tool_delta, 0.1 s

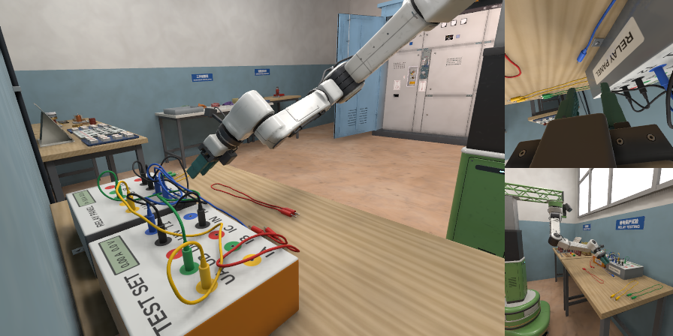R -159 221 685, -70 69 21, -41 -14 -90, 36. Base. Camera 335, -2 31 95, 100 6 0

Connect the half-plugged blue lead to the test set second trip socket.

R517493526496487480500 B500500500
